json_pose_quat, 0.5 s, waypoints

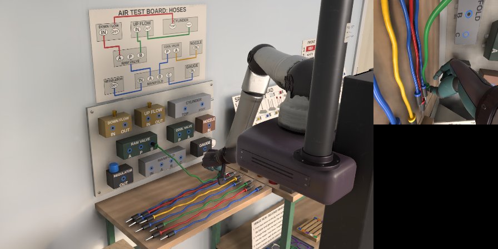R 584 -230 875, 29 -65 -70, 91 42 0, 10, tips 15 28 125, 15 63 125, 6 44 74, -10 40 66, -22 39 60. Base. Camera -405 790 1604, 71 -61 -35, -66 -76 0
{"arm": {"position": [0.584, -0.230, 0.875], "rotation": [0.325, 0.498, 0.776, -0.210], "gripper": 0.010, "thumb": [0.015, 0.028, 0.125], "index": [0.015, 0.063, 0.125], "middle": [0.006, 0.044, 0.074], "ring": [-0.010, 0.040, 0.066], "little": [-0.022, 0.039, 0.060]}, "base": [0.000, 0.000, 0.000]}

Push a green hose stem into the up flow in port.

{"arm": {"position": [0.586, -0.227, 0.864], "rotation": [0.323, 0.499, 0.777, -0.206], "gripper": 0.000, "thumb": [0.026, 0.036, 0.123], "middle": [0.007, 0.044, 0.073], "ring": [-0.010, 0.041, 0.065]}}
